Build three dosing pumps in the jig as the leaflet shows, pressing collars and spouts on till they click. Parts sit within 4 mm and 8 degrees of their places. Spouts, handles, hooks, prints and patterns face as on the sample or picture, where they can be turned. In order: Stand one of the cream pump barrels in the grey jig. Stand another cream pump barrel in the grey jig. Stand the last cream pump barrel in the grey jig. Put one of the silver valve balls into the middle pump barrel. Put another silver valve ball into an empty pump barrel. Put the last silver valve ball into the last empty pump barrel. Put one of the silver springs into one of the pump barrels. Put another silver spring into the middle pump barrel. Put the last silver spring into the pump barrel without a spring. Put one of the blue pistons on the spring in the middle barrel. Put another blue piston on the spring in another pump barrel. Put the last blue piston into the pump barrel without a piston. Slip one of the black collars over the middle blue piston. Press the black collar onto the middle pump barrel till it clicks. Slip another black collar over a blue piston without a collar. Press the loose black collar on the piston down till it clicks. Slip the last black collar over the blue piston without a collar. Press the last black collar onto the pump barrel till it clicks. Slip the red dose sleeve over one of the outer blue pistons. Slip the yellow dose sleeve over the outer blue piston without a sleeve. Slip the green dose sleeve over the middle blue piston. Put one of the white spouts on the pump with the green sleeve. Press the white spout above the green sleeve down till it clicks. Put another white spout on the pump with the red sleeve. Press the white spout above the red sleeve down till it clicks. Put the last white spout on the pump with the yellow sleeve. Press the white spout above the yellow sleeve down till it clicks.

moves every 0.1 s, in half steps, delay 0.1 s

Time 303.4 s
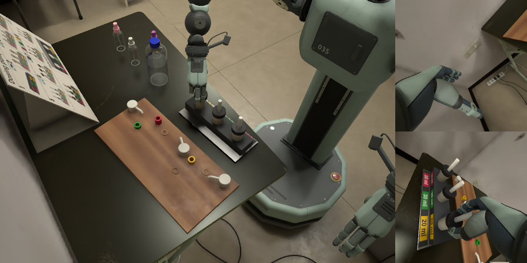C556 R504680409500600502497502400034t513515605i520562606m505561605r492534551e506610498 L577651300499600500573501568081t513510603i518411604m503411605r489410602e661590323

Rr500501498
hold
hold
hold
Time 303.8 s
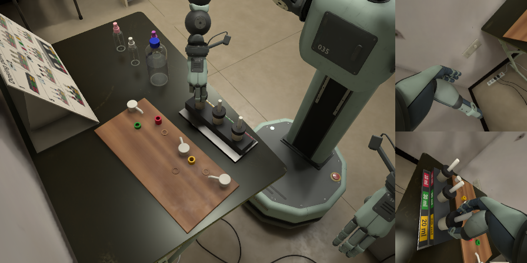C556 R504680409500600502497502400034t512516605i520562605m505562605r492535549e506610498 L577651300499600500573501568081t513510603i518411604m503411605r489410602e661590323

R502506501
R502514501
R502512501
hold
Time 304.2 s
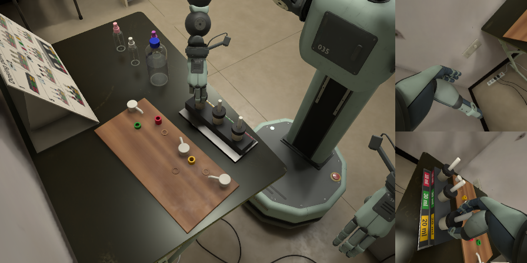C556 R504682409500600502497502400034t512516605i520562605m505562605r492535549e506611498 L577651300499600500573501568081t513510603i518411604m503411605r489410602e661590323

hold
Rt501505500i499497500
Rt500502500i500499500m500499500
Rt500499500i500501500m500501500
hold
Rt500499500i500501500m500501500
Rt500499500i500501500m500502500
Rt500497500i500503500m500503500
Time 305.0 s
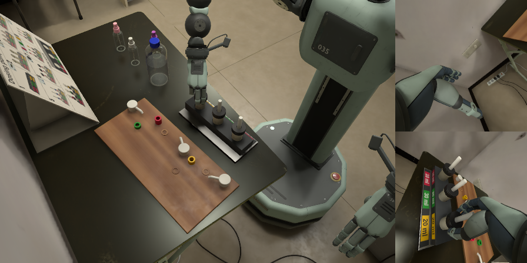C556 R504683409500600502497502400038t512514605i520564605m505564605r492535549e506611498 L577651300499600500573501568081t513510603i518411604m503411605r489410602e661590323

Rt500496500i500505500m500505500r500499502
Ri500504500r500499504
Ri500502500r500499505
R502496501r500500504
R502484501t501500500
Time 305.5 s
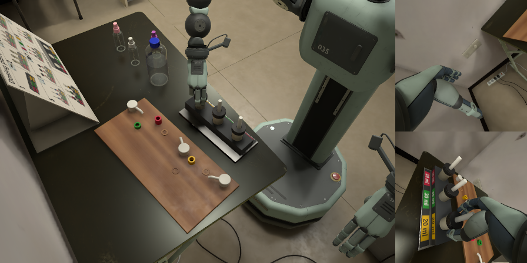C556 R504683409500600502497502400045t512510605i520568605m505568605r492534553e506611498 L577651300499600500573501568081t513510603i518411604m503411605r489410602e661590323

R502466501r500500502
R502452501
R497448500
R479468494
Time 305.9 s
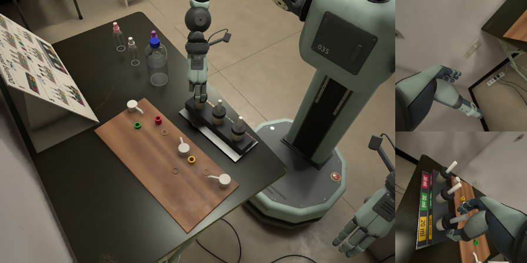C556 R504675409500600502497502400045t513510605i520568605m505568605r492534555e507608499 L577651300499600500573501568081t513510603i518411604m503411605r489410602e661590323

R459496488
R436524481
R421540474
R416548475
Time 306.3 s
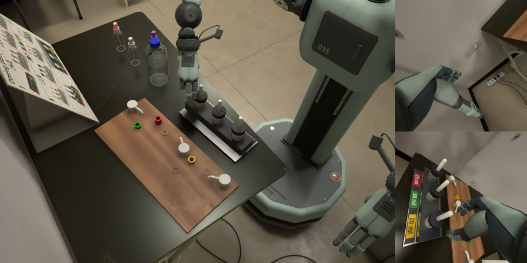C556 R494676405500600502497502400045t513510605i520568605m505568605r492534556e505605492 L577651300499600500573501568081t513510603i518411604m503411605r489410602e661590323

R416548475
R422546477
R433544478
R457538487
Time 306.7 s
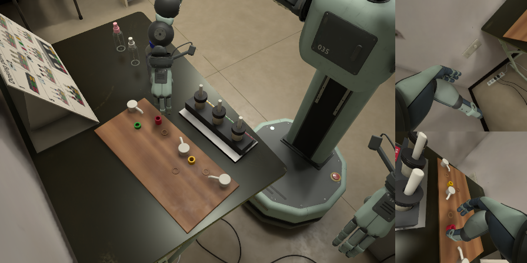C556 R476687400500600502498502400045t513510605i520568605m505568605r492534556e500607480 L577651300499600500573501568081t513510603i518411604m503411605r489410602e661590323

R481530495
R497518500
hold
hold
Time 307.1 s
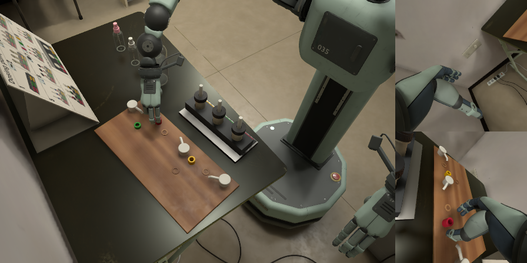C556 R472692399500600502498502400045t513510605i520568605m505568605r492534556e499608478 L577651300499600500573501568081t513510603i518411604m503411605r489410602e661590323

hold
R501514498497502500500t500502500i500498500m500498500
R501530498t500505500i500495500m500495500
R500536500m500495500
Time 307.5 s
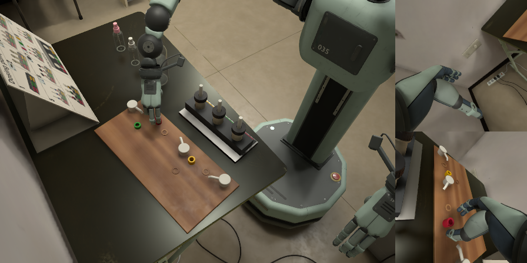C556 R472693399500600501497501400045t513510605i520568605m505568605r492534556e498609478 L577651300499600500573501568081t513510603i518411604m503411605r489410602e661590323

R503528500t500505500i500495500m500495500
R502516501t500501500i500499500m500499500e497512498
R502504501t500508499i499496500m500496499r500500499e497512500
Rt500501500i500499500m500499500r499500500e498506499
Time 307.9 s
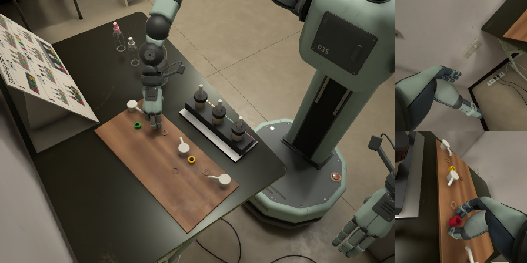C556 R472700398500600501497501400034t513515605i520562605m505562605r492534556e497613477 L577651300499600500573501568081t513510603i518411604m503411605r489410602e661590323

Rt500504500i500498500m500498500r499500500
Rt499500500i500499500r500500501
Rt500504500i500495500m500496500
Rt500507500i500492500m500493500r501500500
Rt500505500i500495500m500493500
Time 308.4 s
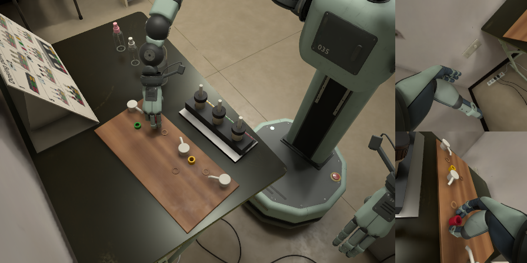C556 R472700398500600501497501400025t513520605i520558605m505558605r492534556e497613477 L577651300499600500573501568081t513510603i518411604m503411605r489410602e661590323

Rt500504500i500495500
Rt500499500i500495500m500495500
Rt500504499i500498499m500499499r500500499
Rt500506498r500500497
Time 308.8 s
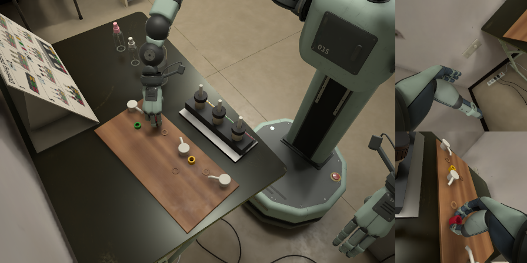C556 R472700398500600501497501400017t513523605i520552606m505552606r492534556e497613477 L577651300499600500573501568081t513510603i518411604m503411605r489410602e661590323

R502496501t501509498i500498499m500499499
R506482499t501507499
R515468497m500496499r500500498
R541456486t501505499i499496499
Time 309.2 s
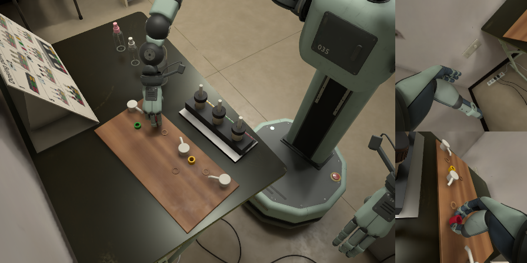C556 R473698398500600501497501400015t513525604i521553605m506554605r492534553e498611478 L577651300499600500573501568081t513510603i518411604m503411605r489410602e661590323

R567452479
R585446473r499501499
R589444471
R591444472
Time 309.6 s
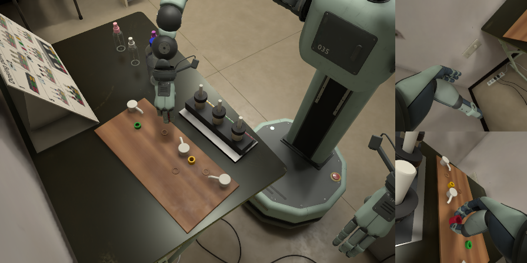C556 R487687393500600501497501400015t513525605i520552605m506553605r492534551e500605478 L577651300499600500573501568081t513510603i518411604m503411605r489410602e661590323

R591444472
R591444472
R589444471e512460469
R589444471
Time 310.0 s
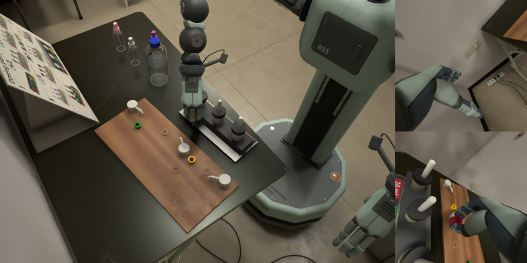C556 R505675386500600501497501400015t513525605i520552605m506553605r491535551e502596473 L577651300499600500573501568081t513510603i518411604m503411605r489410602e661590323

R588446472
R584448474
R577456476
R555480485
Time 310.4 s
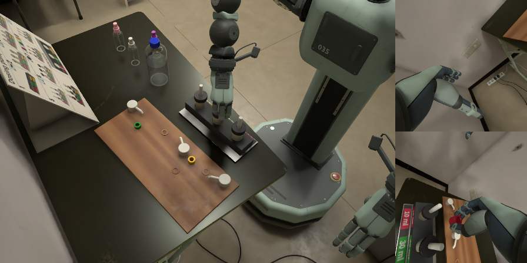C556 R523664379500600501497501400015t513525605i520552605m506553605r491535551e508585465 L577651300499600500573501568081t513510603i518411604m503411605r489410602e661590323

R532504492
R512512497
hold
hold
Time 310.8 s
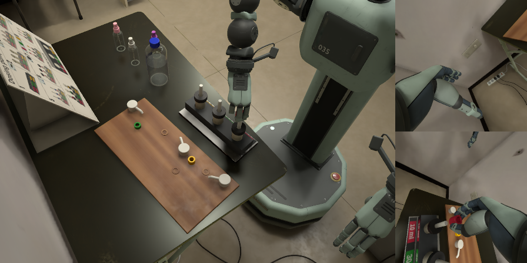C556 R529664377500600501497501400015t513525605i520552605m506553605r491535551e508584461 L577651300499600500573501568081t513510603i518411604m503411605r489410602e661590323

R500498503
hold
hold
hold
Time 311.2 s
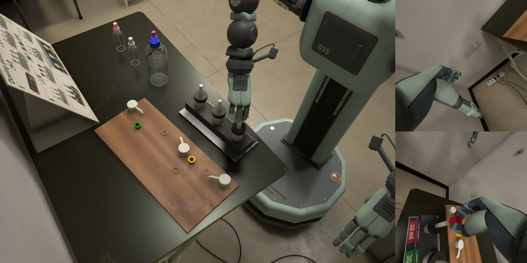C556 R529664377500600501497501400015t513525605i520552605m506553605r491535551e508584461 L577651300499600500573501568081t513510603i518411604m503411605r489410602e661590323

R498500503
hold
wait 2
R508502509501500498500
R516506515505500497500
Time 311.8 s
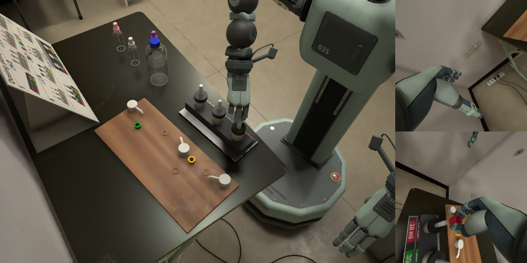C556 R530665378500600501497501400015t513525605i520552605m506553605r491535551e508584461 L577651300499600500573501568081t513510603i518411604m503411605r489410602e661590323

R513510513
R508512506
R503514502
R500512503
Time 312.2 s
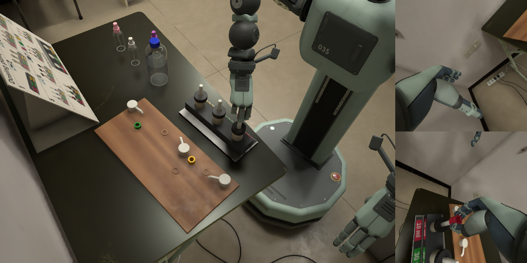C556 R532667379502600503497503400015t513525605i520552605m506553605r491535551e508585460 L577651300499600500573501568081t513510603i518411604m503411605r489410602e661590323

R500506503
R500502503
hold
hold
R500510500
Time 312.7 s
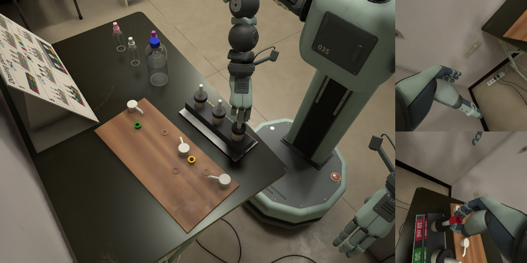C556 R531669380502600503497503400015t513525605i520552605m506553605r491535551e508585460 L577651300499600500573501568081t513510603i518411604m503411605r489410602e661590323

R502524501
R502534501
R500536503e483528486
R500530503e485526490
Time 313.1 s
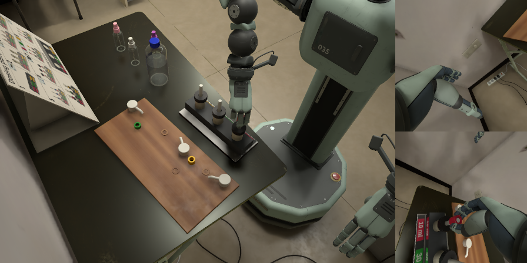C556 R532673379501600503497503400015t513525605i520552605m506553605r491535551e506587458 L577651300499600500573501568081t513510603i518411604m503411605r489410602e661590323

R500520503m500498500r500500499e491516493
Re497506495
R500502503
hold
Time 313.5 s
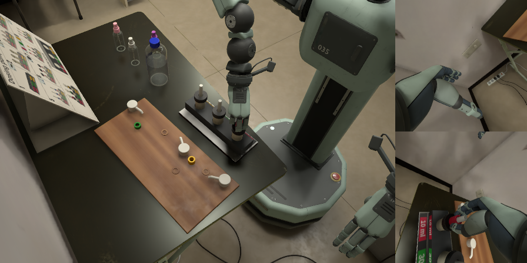C556 R531678379501600503497503400015t513525605i520553605m506553606r491535550e504591456 L577651300499600500573501568081t513510603i518411604m503411605r489410602e661590323

hold
Rt501505499i499498500
Rt500502500i500499500m500499500
Rt500499500i500500499m500501500
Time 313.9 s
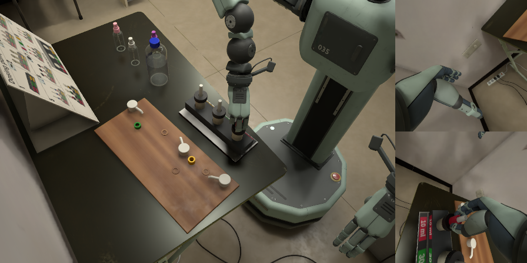C556 R531678380502600503497503400016t513525605i520553606m506553606r491535550e504591456 L577651300499600500573501568081t513510603i518411604m503411605r489410602e661590323

Ri500501500
Rt500499500i500501500m500501500
Rt500499500i500501500m500502500
Rt500497500i500503500m500503500
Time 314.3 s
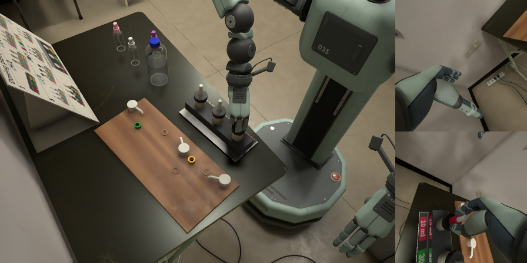C556 R531678380502600503497503400018t513523605i520554606m506554606r491535550e504591456 L577651300499600500573501568081t513510603i518411604m503411605r489410602e661590323

Rt500494500i500506500m500507500r500500502
Ri500506500r500499503
Rr500499504
Rr500499503
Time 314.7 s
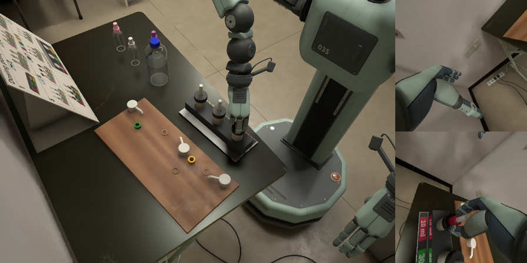C556 R531678380502600503497503400028t513519605i520559605m506560606r491534551e504591456 L577651300499600500573501568081t513510603i518411604m503411605r489410602e661590323

Rr500500502
R502496501r500500502
R502484501
R502468501
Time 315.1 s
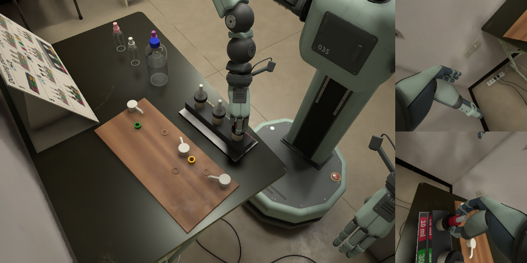C556 R531677379502600503497503400031t513517605i520561605m506562606r491534555e505590456 L577651300499600500573501568081t513510603i518411604m503411605r489410602e661590323

R500452503498502499500
R499444502500504500500
R487458495500510500500
R471482485499514502500
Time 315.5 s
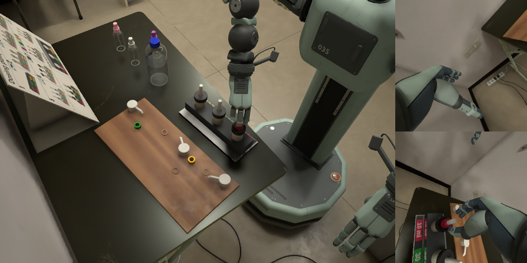C556 R530667379502600503493503400031t513517605i520561605m506562606r491534556e508585460 L577651300499600500573501568081t513510603i518411604m503411605r489410602e661590323

R453514476499516502500
R438542469499516502500
R429556467499518502500
R428558466500518503500
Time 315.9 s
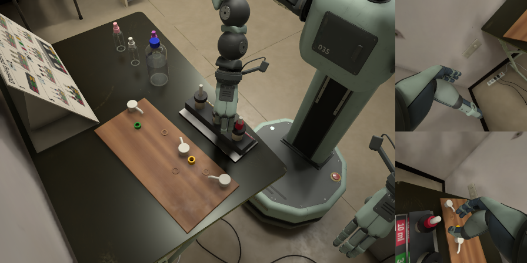C556 R518674373501600502481502402031t513517605i520561605m506562606r491534556e505589455 L577651300499600500573501568081t513510603i518411604m503411605r489410602e661590323

R429556464499518502500
R430556466499518502500
R438552472499516502500e486546466
R450548476499514502500
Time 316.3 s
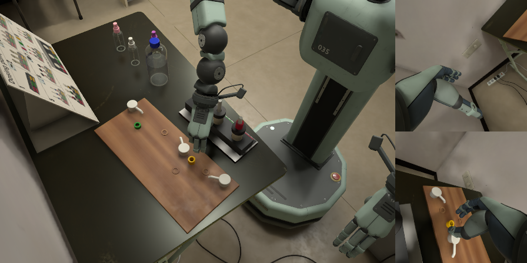C556 R503686366500600502468502405031t513517605i520561605m506562606r491534556e502598447 L577651300499600500573501568081t513510603i518411604m503411605r489410602e661590323

R470540487499510502500
R487532495499508502500
R497516500
hold
